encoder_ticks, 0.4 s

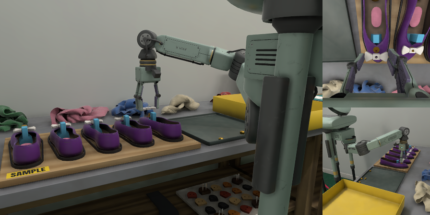R joints 41 104 -76 89 -76 104 -128, 752 52 932, 0 0 -100, 0 100 0, 61. Torso joints 572. Base. Camera -140 474 1131, 86 -46 -21, -47 -88 1
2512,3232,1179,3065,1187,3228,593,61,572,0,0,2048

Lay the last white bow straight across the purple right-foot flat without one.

2527,3221,1175,3100,1183,3216,608,57,572,0,0,2048
